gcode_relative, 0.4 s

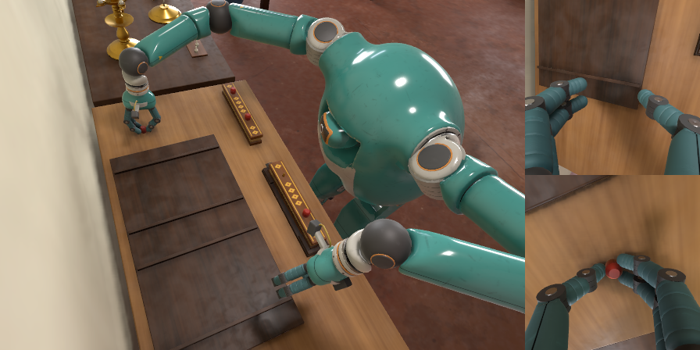R 605 -348 19, 7 -1 -100, 95 -30 7, 12, tips 0 -16 146, 12 13 147, -12 14 147. L 428 295 149, 35 -22 -91, -94 -8 -34, 58, tips 0 38 145, 12 -37 146, -12 -37 146. Base. Camera 644 445 793, -33 -51 -80, -91 41 11

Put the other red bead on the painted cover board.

T1 G91 G1 X-1.2 Y0.2 Z32.2 A0.0 B0.0 C0.0 S0.0
T1 M100 (thumb) 0.0 18.0 -9.2
T1 M100 (index) 0.0 -10.9 -6.0
T1 M100 (middle) 0.0 -10.8 -5.7
T2 G91 G1 X0.0 Y0.0 Z0.0 A0.0 B0.0 C0.0 S58.7
